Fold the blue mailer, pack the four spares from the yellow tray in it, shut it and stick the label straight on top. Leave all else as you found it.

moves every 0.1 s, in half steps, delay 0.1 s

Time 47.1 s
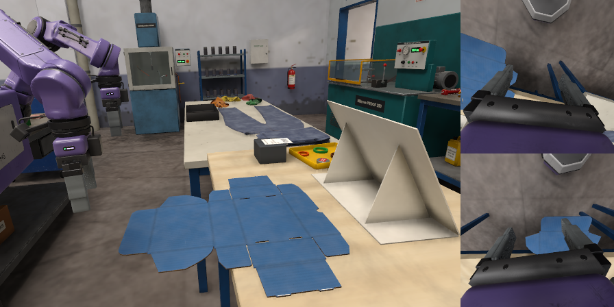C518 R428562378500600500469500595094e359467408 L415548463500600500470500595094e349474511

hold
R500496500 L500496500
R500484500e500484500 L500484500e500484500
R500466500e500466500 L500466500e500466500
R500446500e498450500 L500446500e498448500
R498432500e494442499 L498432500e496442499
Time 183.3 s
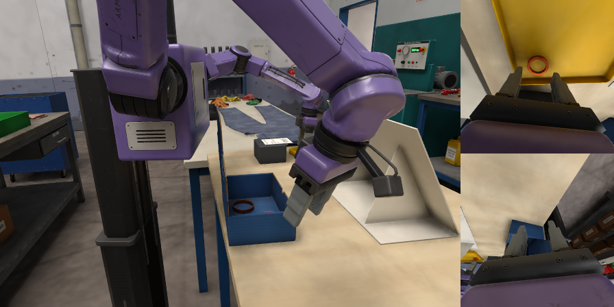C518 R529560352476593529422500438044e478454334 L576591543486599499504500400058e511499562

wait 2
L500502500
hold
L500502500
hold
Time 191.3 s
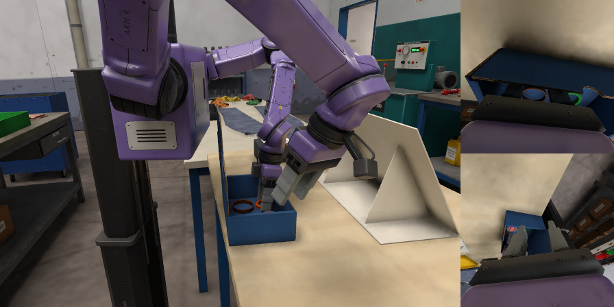C518 R525558369462590523422483439044e482464325 L523599434486599499508500400047e542492498

R503460546471518496500e502570451
R515454532469526486500e496574452
R524450518469534478500e491572455
R532448506469540469500e488568460
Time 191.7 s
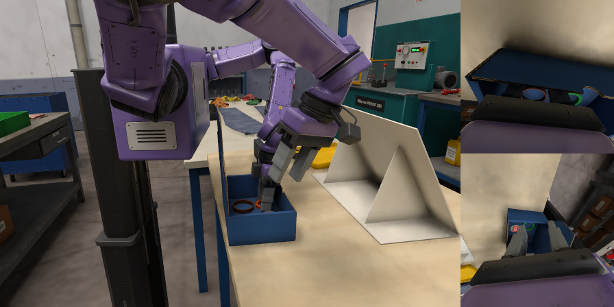C518 R527551375469594511415478452044e482475318 L523599434486599499508500400047e541492499

R536446495473546467500e485564464
R536448487478546464500e482558471
R533452481483546467500e481552475
R529458480488540470500e484544481
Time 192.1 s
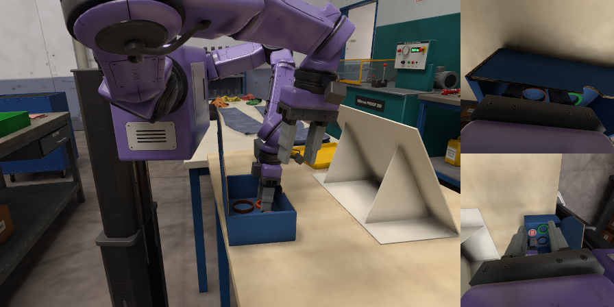C518 R533543374489599503403490477044e479485312 L523599434486599499508500400047e542492499

R523468483491532477500e489532486
R514478489495520485500
hold
R504496497
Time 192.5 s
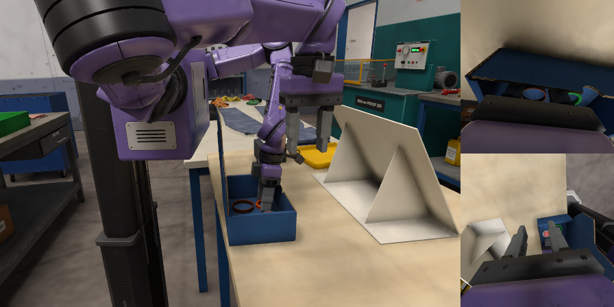C518 R535538371500600500400500491044e477489311 L523599434486599499508500400047e542492499

hold
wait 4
R498500500
R496496501
R492494502
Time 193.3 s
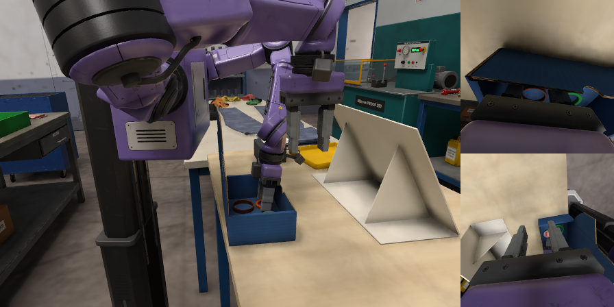C518 R535538371500600500400500491044e477489311 L523599434486599499508500400047e542492498

hold
hold
hold
hold
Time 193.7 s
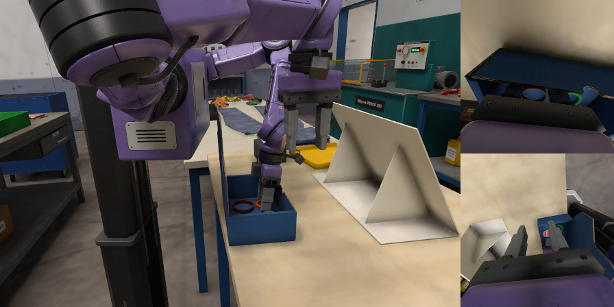C518 R535537371500600500400500491044e477489310 L523599434486599499508500400047e542492498

L500500500500500500510
hold
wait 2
L500498500
L500458500
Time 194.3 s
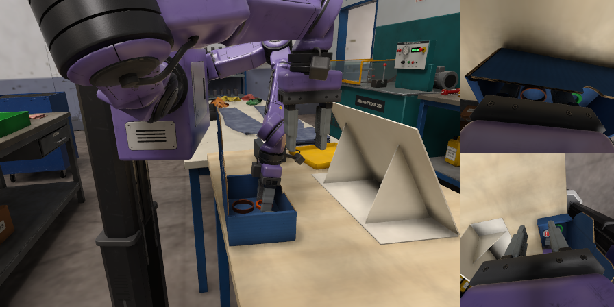C518 R535537371500600500400500491044e477489310 L523599434486599499508500400057e542492498

L500402502e482444534
R498500500 L498362521e470418565
R496498499 L496354550e460414596
R496498499498500500500 L495388597e454434628
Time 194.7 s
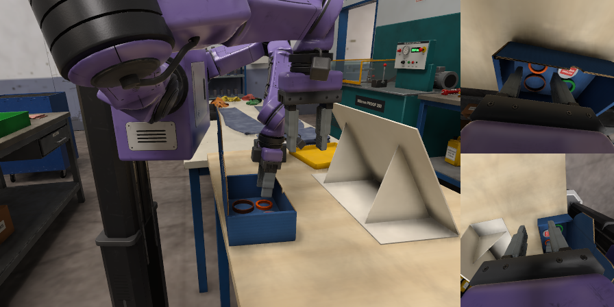C518 R535538371500600500400500491044e477489310 L523582436487599499508500400057e538481506

R498498500 L495428638e444458656
L497448637504474499500e434464646
L500444610508440498500
L505426566511406496500
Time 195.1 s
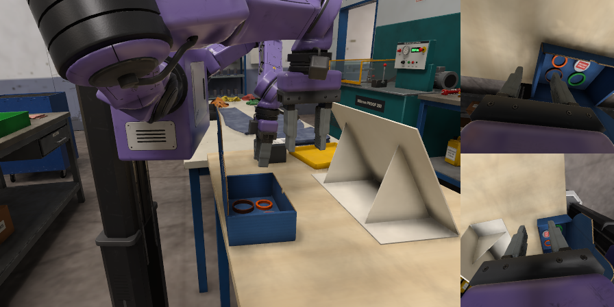C518 R535537371500600499400500491044e477489310 L523571456488599498519500402057e528474529

L509410533515384493500
L513402514514374491500e412406508
L514398509513370491500e408410498
L515398511511370492500e402418497
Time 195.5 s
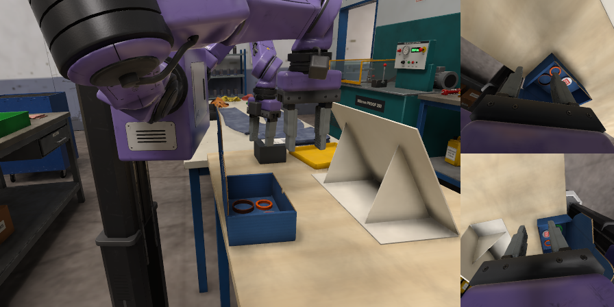C518 R534537371500600500400500491044e477489311 L524556460493600499574504433057e515460533

L515398511506370491500e414442507
L512408510507384493500e438470519
L509424506505404493500e464494526
L507450505503436495500e486504519
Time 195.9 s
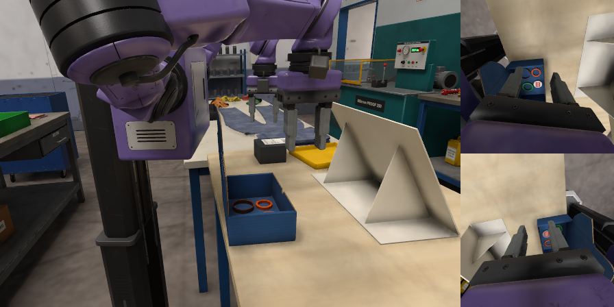C518 R534537371500600499400500491044e477489311 L526541462499600499600501493057e503453535

L507474503502464498500
hold
hold
hold
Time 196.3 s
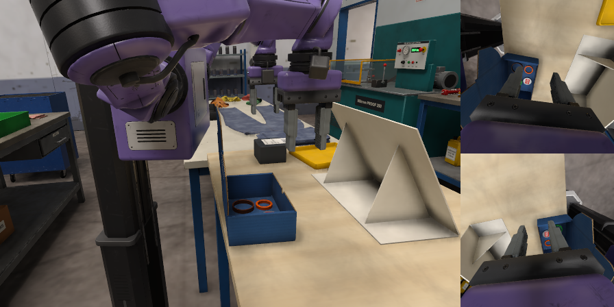C518 R534537371500600499400500491044e477489310 L527537462500600500600500509057e502453537

hold
B494500500
B482500500
B465500500
L488496500 B451500500
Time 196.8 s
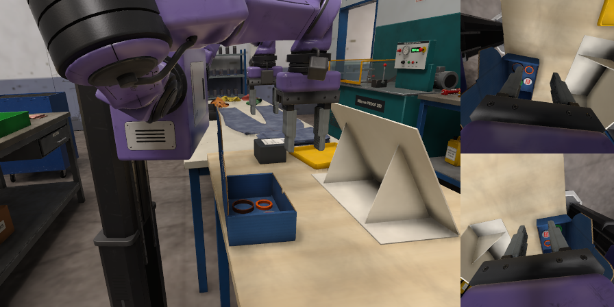C518 R532538371499600499400499491044e471489311 L524538462499600500600501509057e496453537

B442500500
B441500500
B447500500
B459500500
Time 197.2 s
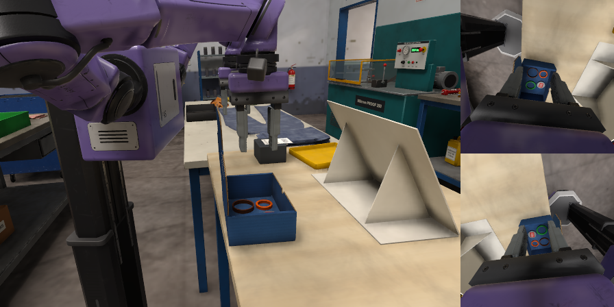C518 R507537373500600499400500491044e448489312 L499537464501600500600499509057e473453538

B475500500
hold
hold
hold
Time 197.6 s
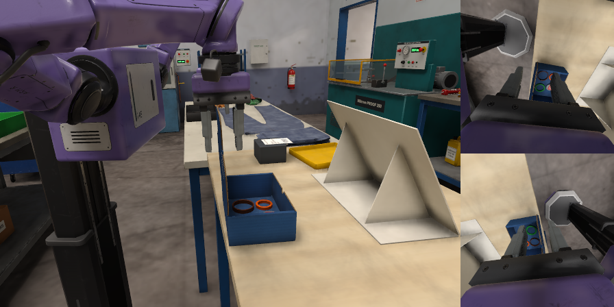C518 R498537373500600499400500491044e442489313 L491537464501600500600499509057e467453539

hold
hold
hold
hold
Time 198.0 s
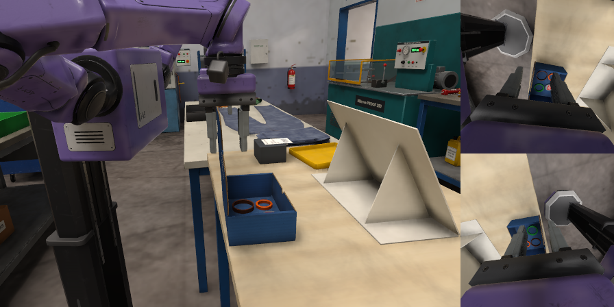C518 R499537373500600499400500491044e442489313 L492537464500600500600500509057e467453539

hold
hold
R500546520502500498492 L502544479500500498479
R495586538501500496500 L502586459501500496500
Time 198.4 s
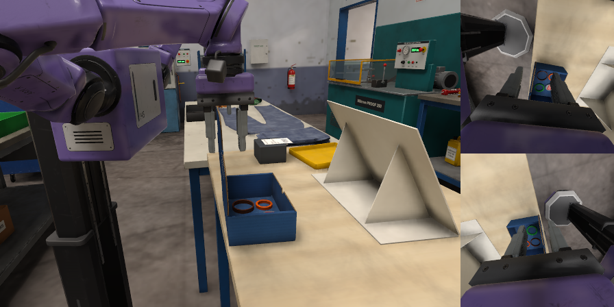C518 R500538373500600499400500491041e442489313 L492538464500600500600500509057e468453538

R493612538 L500610459501500496500
R498602523 L502602471e558508433
R502570508502500498500 L502568489
L500536498
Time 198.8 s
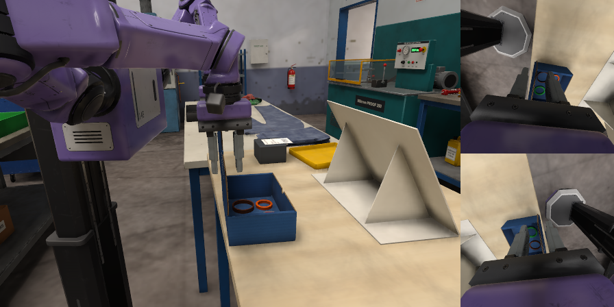C518 R499553378501600500400501491036e446491313 L492553458502600501600498509036e477453527

L498512502
hold
hold
hold
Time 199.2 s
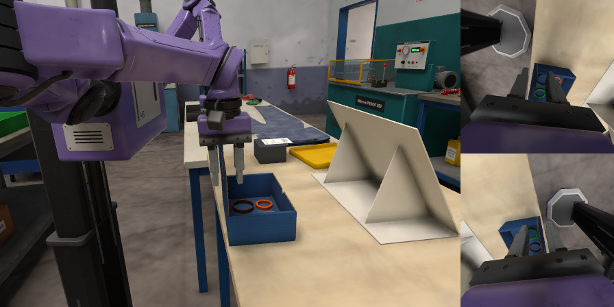C518 R499556379502600500400502491036e446491313 L492556459502600500600498509036e477454526

hold
hold
R500500500 L500500500
hold
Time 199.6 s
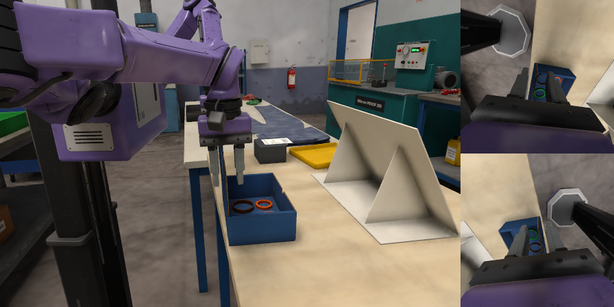C518 R499556378502600500400502491036e446492313 L492556458502600500600498509036e477454526

R502500500
hold
hold
hold
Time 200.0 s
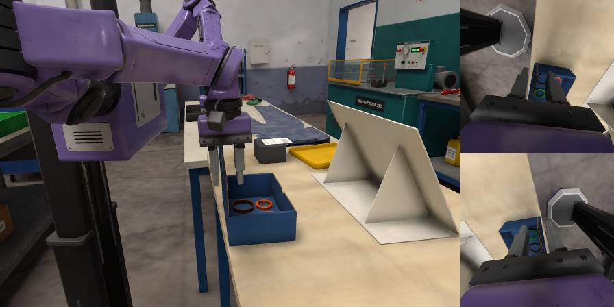C518 R499556378502600500400502491036e446491313 L492556458502600500600498509036e478454526

hold
R498500500500500500496 L500500500500500500496
hold
R500500500500500500496 L500500500500500500496
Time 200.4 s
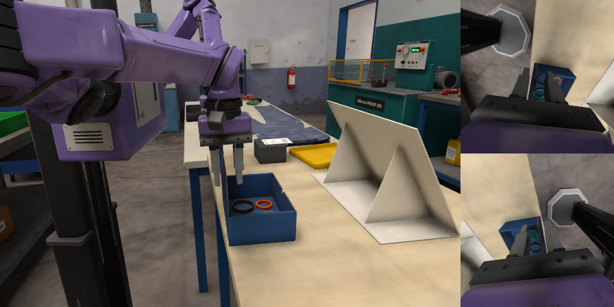C518 R499556378502600500400502491032e446491313 L492556458502600500600498509032e478454526

hold
R500500500500500500496 L500500500500500500496
hold
R500500500500500500496 L500500500500500500496
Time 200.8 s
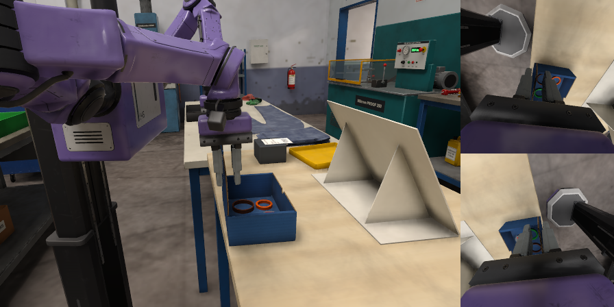C518 R499556378502600500400502492024e446491313 L492556458502600500600498509024e478454526

hold
R500500500500500500496 L500500500500500500496
hold
R500500500500500500496 L500498500500500500496
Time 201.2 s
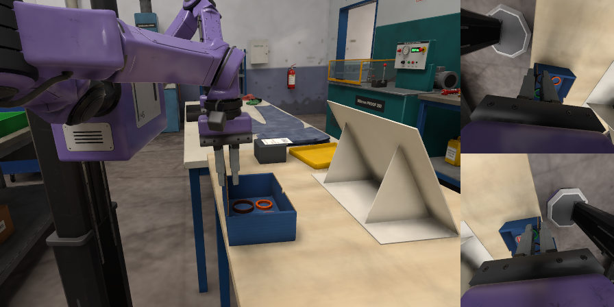C518 R499556378502600500400502491016e446491313 L492556458502600500600498509016e478454526

hold
R500500500500500500497 L500500500500500500497
hold
R500500500500500500497 L500500500500500500497
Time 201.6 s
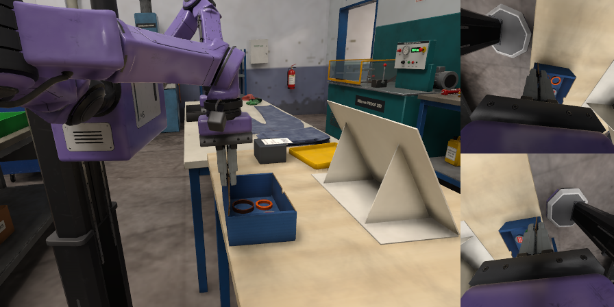C518 R499556378502600500400502491008e446491313 L492556458502600500600498509008e478454526

hold
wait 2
R505498503500486500500 L504500501500512502500
R515498505499464504506 L515500503501534504506
R529498511499438504500 L529500500501562504500
